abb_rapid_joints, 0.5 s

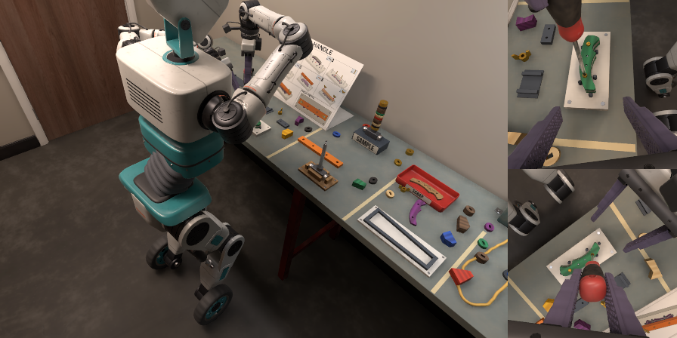R joints 115 -4 -101 74 -63 86 124, 428 85 203, 0 0 -100, 76 65 0, 33. L joints 63 66 -71 115 101 -62 -42, 412 161 70, 6 -57 -82, -99 -10 0, 90. Torso joints 324. Base. Camera -446 -780 889, 53 49 -70, 71 -71 5
T_ROB_R: MoveAbsJ [114.7,-4.1,-100.5,73.6,-62.8,86.0,123.6], vmax, fine, tool0;
T_ROB_R: g_MoveTo 32.7;
T_ROB_L: MoveAbsJ [63.0,66.0,-70.7,115.5,100.7,-62.1,-42.2], vmax, fine, tool0;
T_ROB_L: g_MoveTo 90.1;
Set_torso [324.0];
Set_base [0.0,0.0,0.0];

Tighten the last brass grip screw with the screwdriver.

T_ROB_R: MoveAbsJ [113.6,-4.1,-98.1,72.9,-64.5,88.2,105.8], vmax, fine, tool0;
T_ROB_R: g_MoveTo 0.0;
